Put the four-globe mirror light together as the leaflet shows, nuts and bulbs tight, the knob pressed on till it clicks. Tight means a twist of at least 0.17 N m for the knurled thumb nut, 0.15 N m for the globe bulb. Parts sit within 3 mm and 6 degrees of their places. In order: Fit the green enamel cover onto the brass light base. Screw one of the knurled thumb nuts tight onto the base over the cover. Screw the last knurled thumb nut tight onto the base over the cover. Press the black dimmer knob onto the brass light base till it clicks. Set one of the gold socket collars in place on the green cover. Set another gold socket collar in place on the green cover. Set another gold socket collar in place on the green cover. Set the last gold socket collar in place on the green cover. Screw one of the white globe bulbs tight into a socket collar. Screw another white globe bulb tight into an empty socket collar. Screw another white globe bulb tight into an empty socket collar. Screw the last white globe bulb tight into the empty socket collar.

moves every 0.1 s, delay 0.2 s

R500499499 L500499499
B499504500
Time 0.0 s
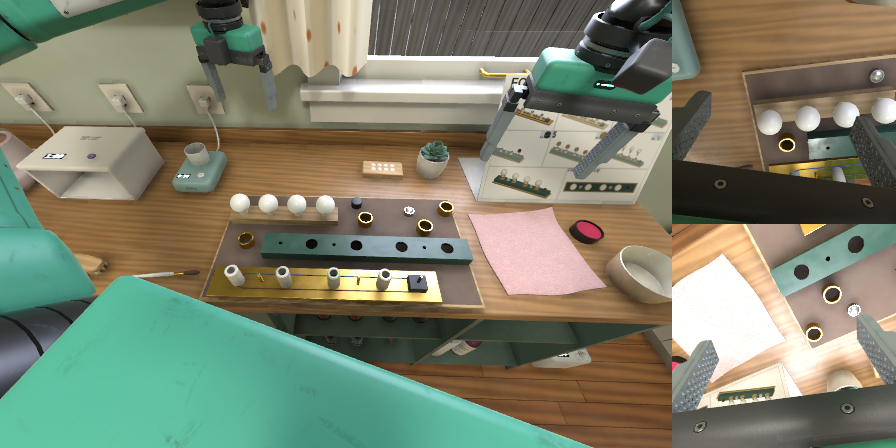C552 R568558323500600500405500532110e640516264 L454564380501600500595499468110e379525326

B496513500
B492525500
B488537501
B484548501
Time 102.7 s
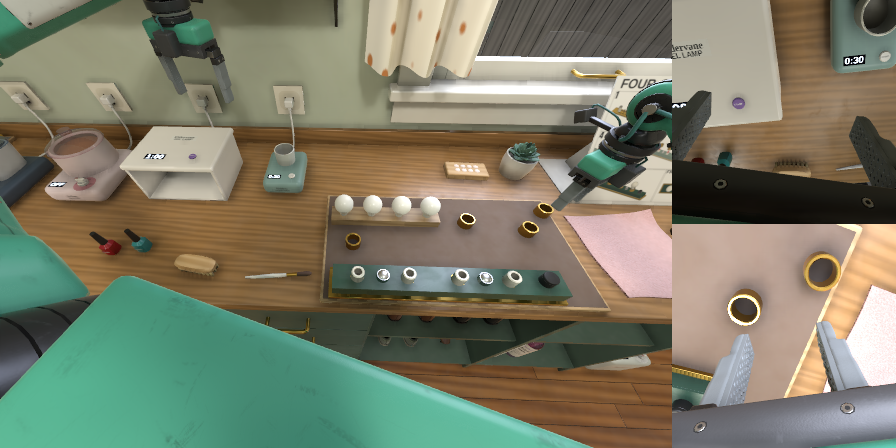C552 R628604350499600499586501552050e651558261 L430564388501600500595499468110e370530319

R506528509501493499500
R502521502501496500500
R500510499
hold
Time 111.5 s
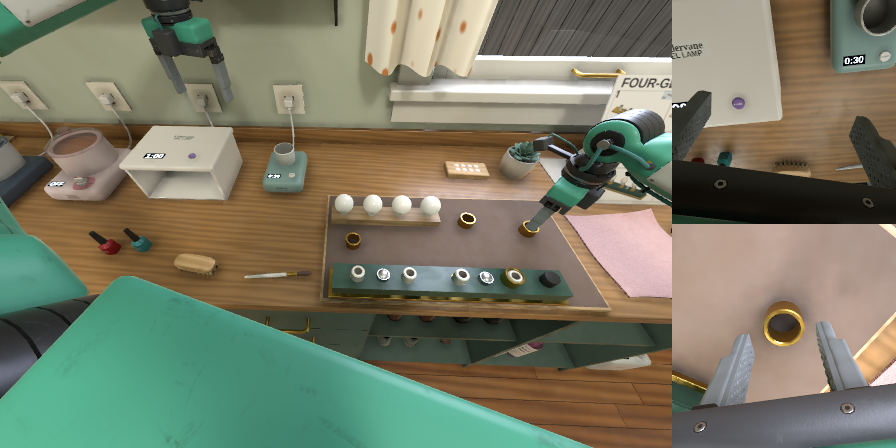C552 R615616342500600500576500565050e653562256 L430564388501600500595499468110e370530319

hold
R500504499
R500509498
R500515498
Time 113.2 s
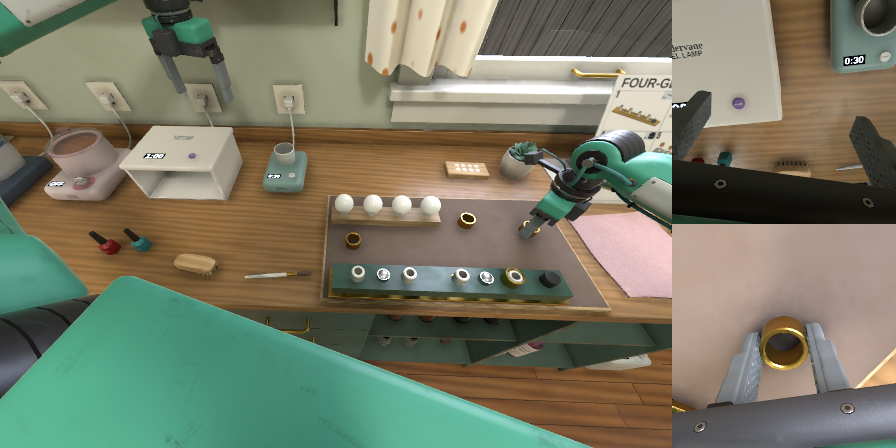C552 R615623342500600500576500565035e653565255 L430564388501600500595499468110e370530319

hold
hold
R500489499
R499476498
R497462496
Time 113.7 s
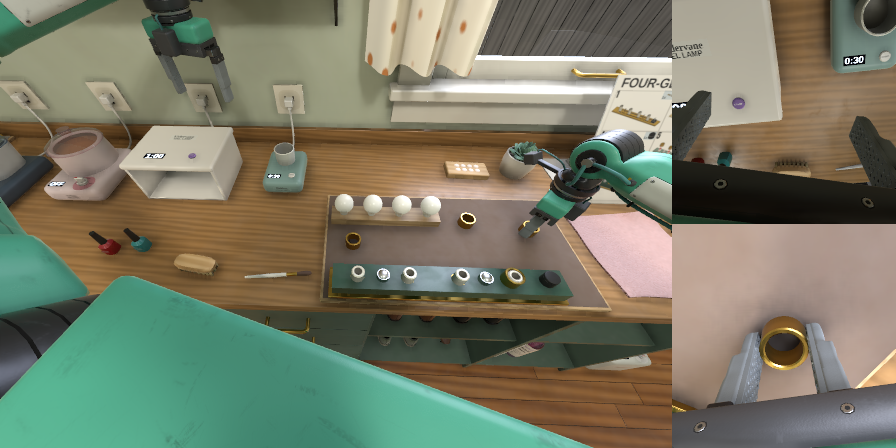C552 R615623342500600500576500565035e653564255 L430564388501600500595499468110e370530319

R493455493
R486455489
R478462484
R470471479e500488502
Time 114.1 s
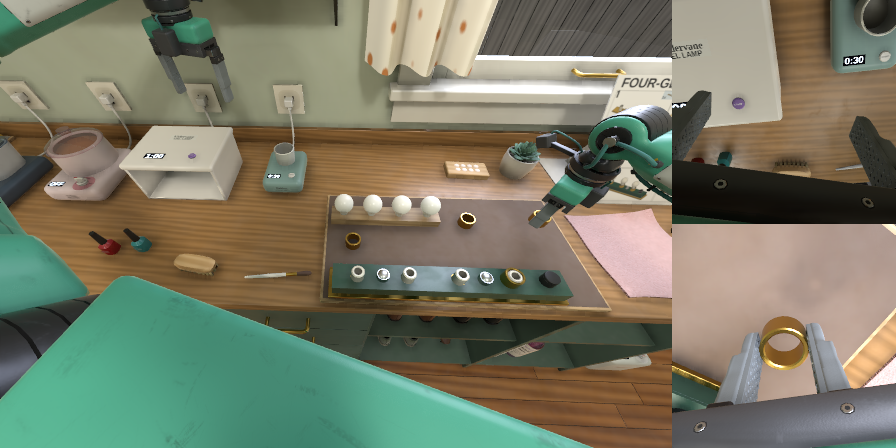C552 R613607340500600500576500565035e654558255 L430564388501600500595499468110e370530319

R463480474e499490502
R459489471e499493502
R457496470
R456499470
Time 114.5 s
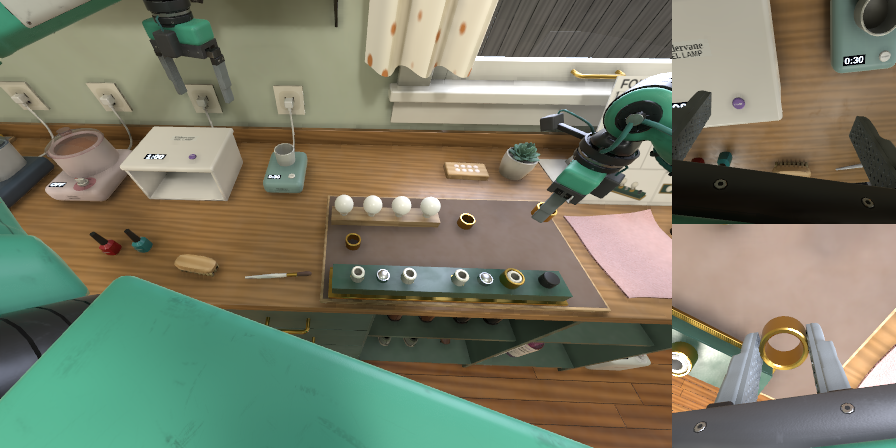C552 R600597331500600500576500565035e654555255 L430564388501600500595499468110e370530319

R456499470
R456500469500500500500
R456500469
R458501470
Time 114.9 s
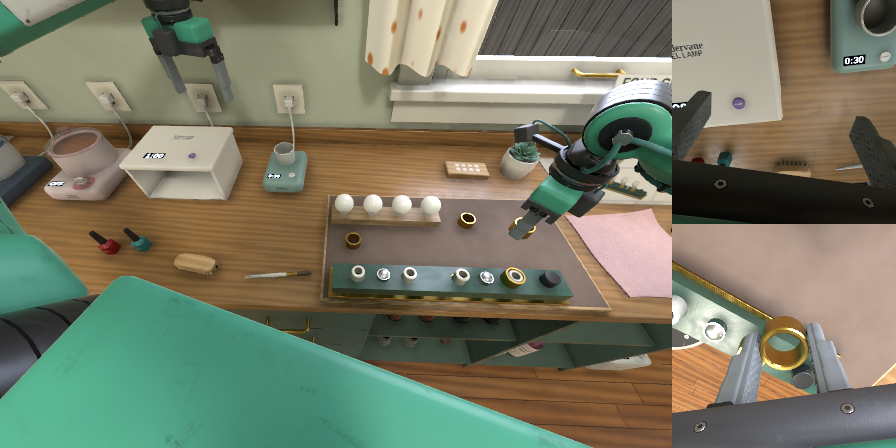C552 R582596319500600500576500565035e652554259 L430564388501600500595499468110e370530319

R461502473
R470504480
R481505487
R492504493
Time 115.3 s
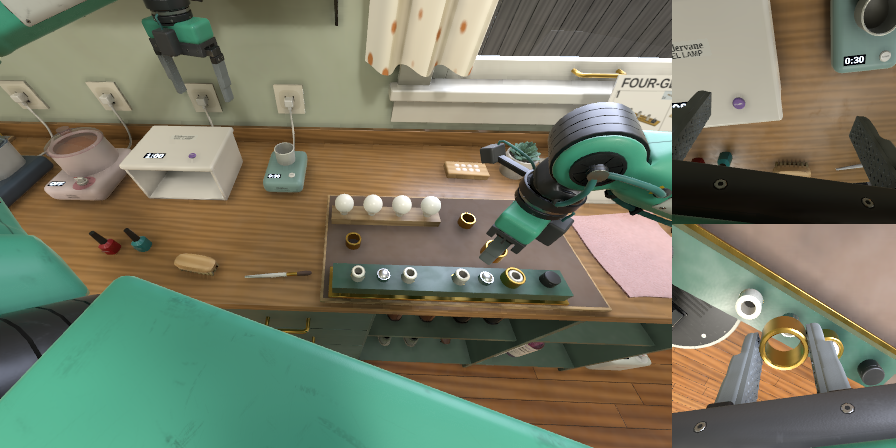C552 R565597307500600500576499565035e648553267 L430564388501600500595499468110e370530319

hold
hold
hold
R498504501
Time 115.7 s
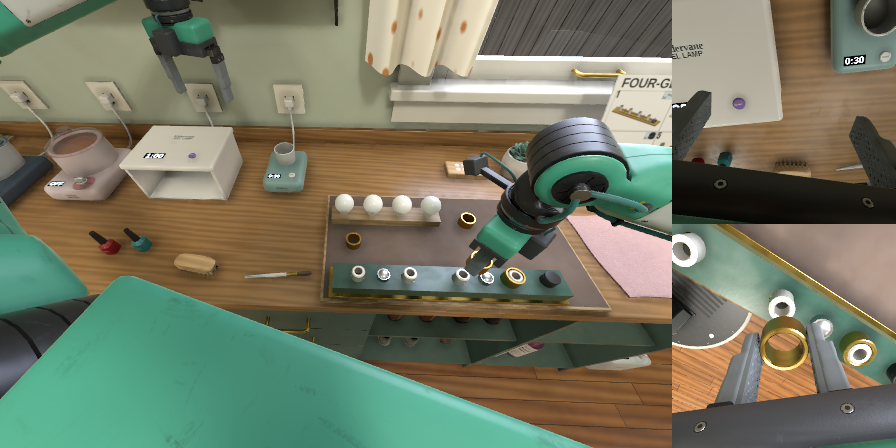C552 R562598305500600500576500565035e647554268 L430564388501600500595499468110e370530319

R496510503
R497517502
R499520500
R500518499e499508500
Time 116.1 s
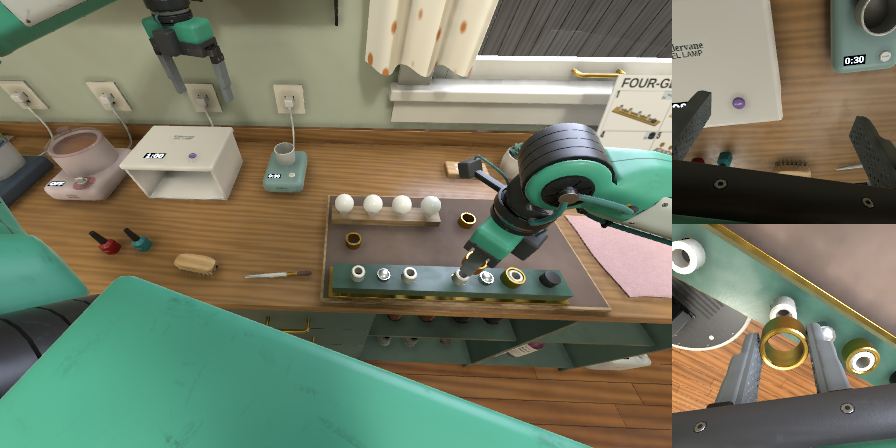C552 R560602306500600500576500565035e646556270 L430564388501600500595499468110e370530319

R500514499e501505499
R500512499
R500512499
R501513499
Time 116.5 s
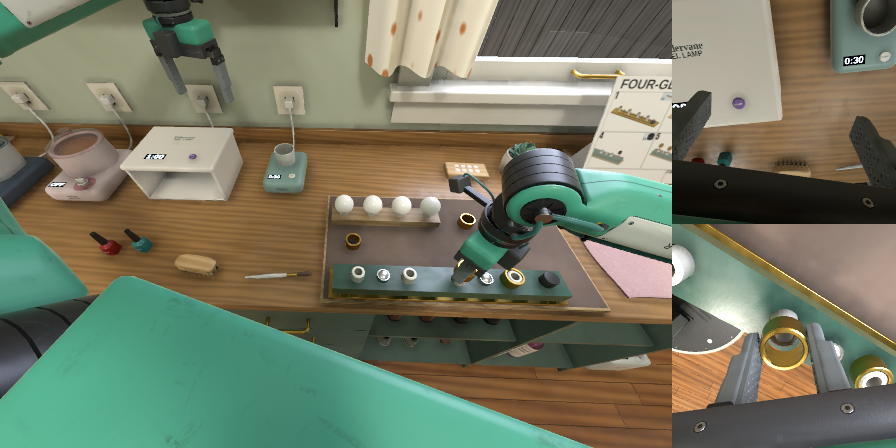C552 R560609306500600500576500565035e646559270 L430564388501600500595499468110e370530319

R501514499
R500509499
hold
hold
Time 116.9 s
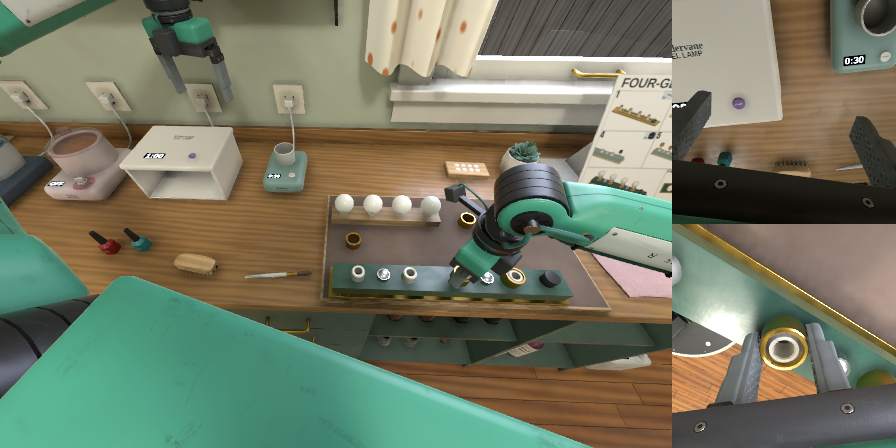C552 R560614306500600500576500565035e646562269 L430564388501600500595499468110e370530319

R500500499500500500510
hold
hold
hold
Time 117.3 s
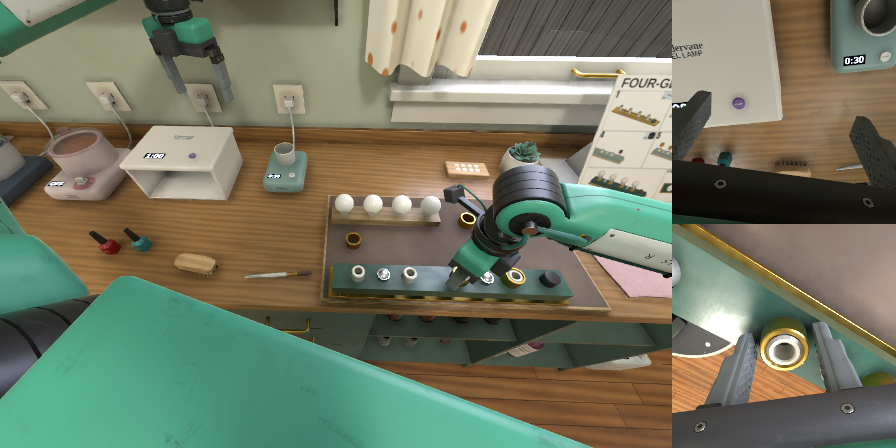C552 R560614306500600500576500565045e646562269 L430564388501600500595499468110e370530319

R501498498
R501489498
R501479499
R501474501
R503476504500500500505
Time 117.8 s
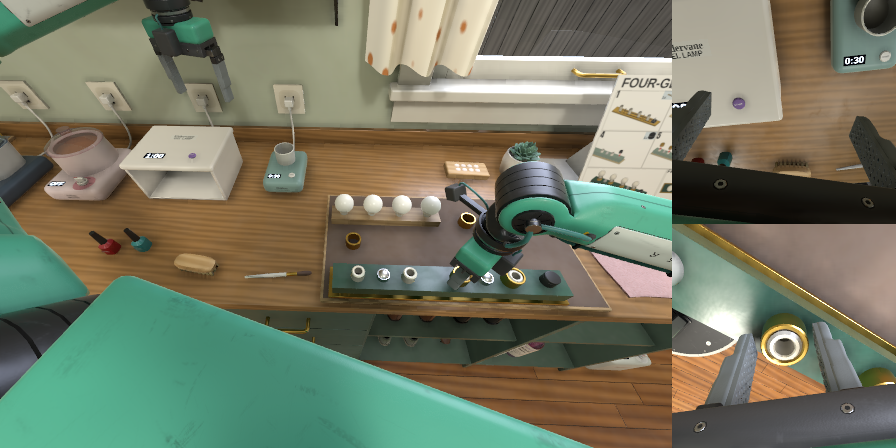C552 R560610306500600500576500565045e646560269 L430564388501600500595499468110e370530319

R507483513
R512492523
R517497534
R521499542e498497504
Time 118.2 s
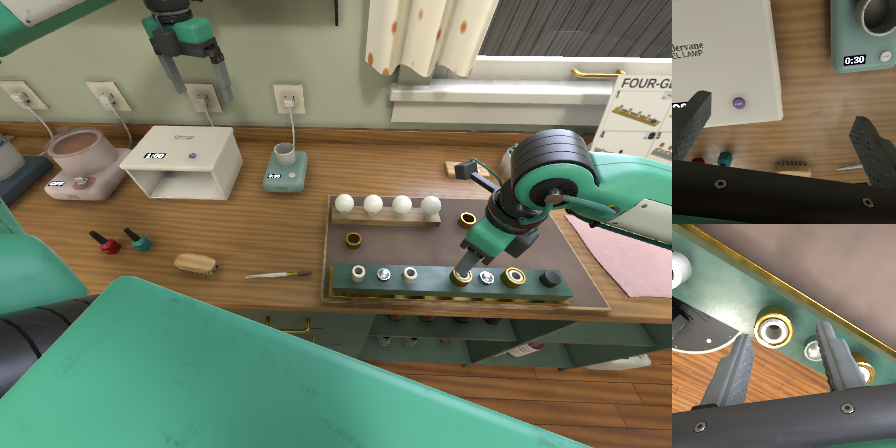C552 R564603314500600500576500565050e646557270 L430564388501600500595499468110e370530319

R523499546
R523499546
R523499545
R522499543
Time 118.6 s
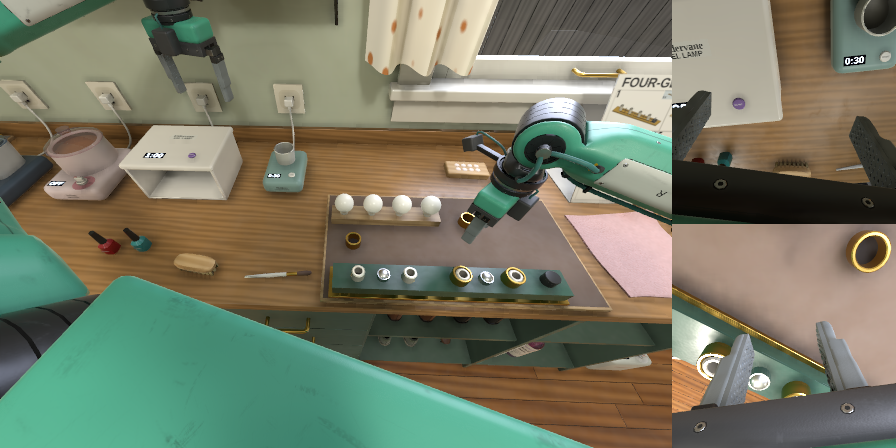C552 R572603331500600499576501565050e645556272 L430563388501600500595499468110e370530319

R518501535
R513505525
R507515514
R503524506
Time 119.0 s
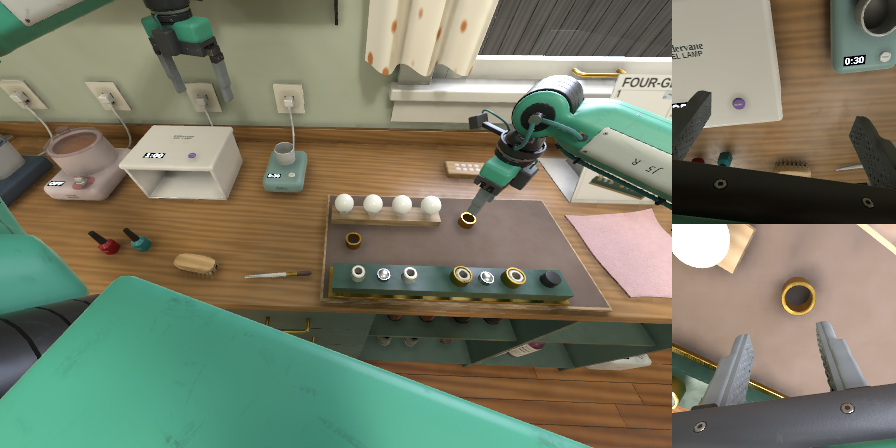C552 R579604346500600499576501565050e642557276 L430564388501600500595499468110e370530319

R501526501
R501522499
R501513498
hold
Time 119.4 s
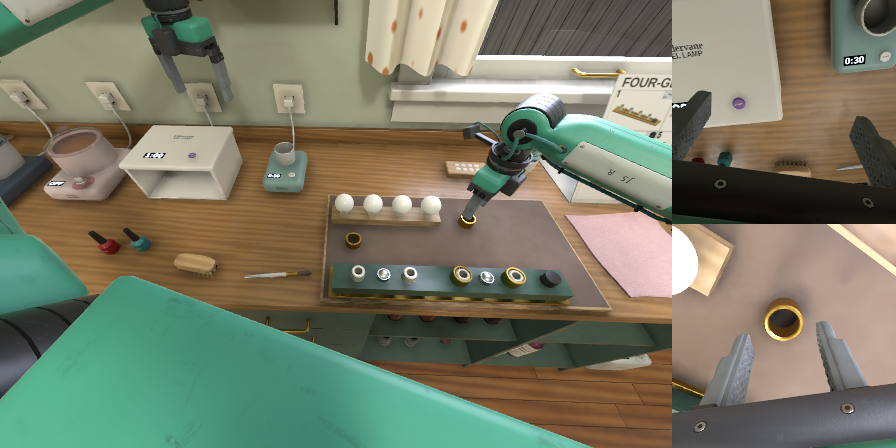C552 R580614348500600500576500565050e641561276 L430563388501600500595499468110e370530319

R500499499
hold
R500500499
R500504499
R500510499
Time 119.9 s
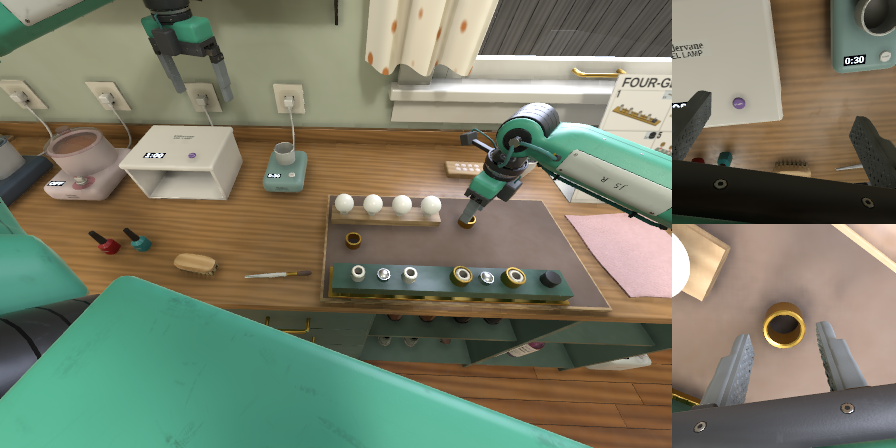C552 R580616347500600500576500565050e641562276 L430563388501600500595499468110e370530319

R500515499
R500516499
R501512499
R501506499
